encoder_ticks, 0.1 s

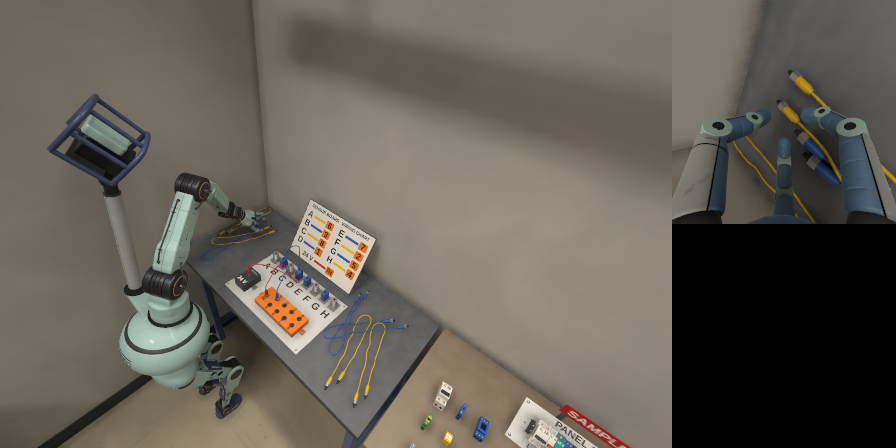R joints -30 30 110 -101 30 -50, 560 205 48, 70 -11 -71, -70 12 -71, 39, tips 0 -26 147, 26 16 148, -22 14 147. Torso joints 262. Base. Camera -207 -948 1191, 60 48 -64, 67 -74 7
1710,2385,3299,897,2390,1476,39,0,-26,147,26,16,148,-22,14,147,262,0,0,2048

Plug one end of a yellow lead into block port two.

1710,2386,3298,900,2390,1473,36,0,-26,146,23,13,147,-22,12,147,262,0,0,2048
